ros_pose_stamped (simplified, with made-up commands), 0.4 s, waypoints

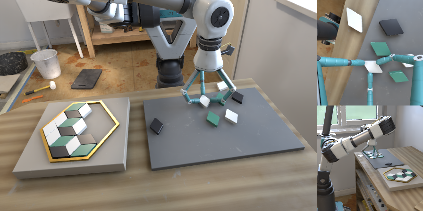R 442 71 -3, 0 0 -100, 100 -4 0, 36, tips 0 -23 165, 22 12 166, -22 12 166. Base. Camera 994 -83 458, -77 1 -63, 5 100 -5
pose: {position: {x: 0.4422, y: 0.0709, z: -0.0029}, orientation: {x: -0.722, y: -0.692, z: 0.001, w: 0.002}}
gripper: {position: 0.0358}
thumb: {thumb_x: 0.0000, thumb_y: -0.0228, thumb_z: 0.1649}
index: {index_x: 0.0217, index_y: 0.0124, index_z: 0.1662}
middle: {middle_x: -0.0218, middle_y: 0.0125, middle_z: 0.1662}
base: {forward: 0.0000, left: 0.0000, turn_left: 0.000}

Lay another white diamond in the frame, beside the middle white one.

pose: {position: {x: 0.4434, y: 0.0637, z: 0.0107}, orientation: {x: -0.722, y: -0.692, z: 0.000, w: 0.001}}
gripper: {position: 0.0208}
thumb: {thumb_x: 0.0000, thumb_y: -0.0200, thumb_z: 0.1639}
index: {index_x: 0.0157, index_y: 0.0092, index_z: 0.1632}
middle: {middle_x: -0.0147, middle_y: 0.0092, middle_z: 0.1632}
base: {forward: 0.0002, left: 0.0002, turn_left: 0.000}
